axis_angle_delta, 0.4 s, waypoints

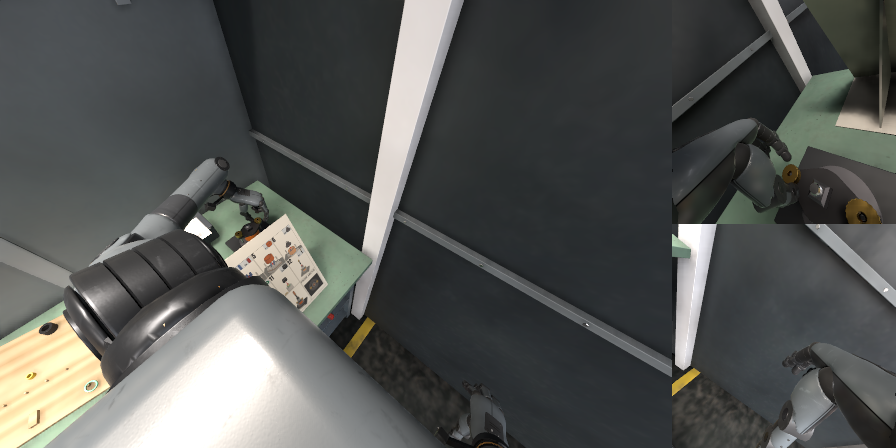R 292 -198 834, 1 1 -100, 100 0 1, 96, tips 17 -13 122, 29 106 123, 6 107 125, -18 107 121. L 335 619 900, -2 -6 -100, -83 56 -2, 17, tips 16 -23 124, 26 -69 125, 6 -44 75, -13 -40 67. Base. Head 40 52. Camera 108 49 1544, 48 40 -78, 64 -77 0

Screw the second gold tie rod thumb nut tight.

right position: 0.0 0.0 0.0; thumb: 0.0 0.0 0.0; index: 0.0 0.0 0.0; middle: 0.0 0.0 0.0; ring: 0.0 0.0 0.0
left position: -0.3 0.1 -0.1; rotation: 0.18 -0.21 -0.96 0.1; gripper: 1.7; thumb: 0.0 -0.1 0.0; index: 0.0 0.0 0.0; middle: 0.0 0.0 0.0; ring: 0.0 0.0 0.0
base: 0.0 0.0 0.0
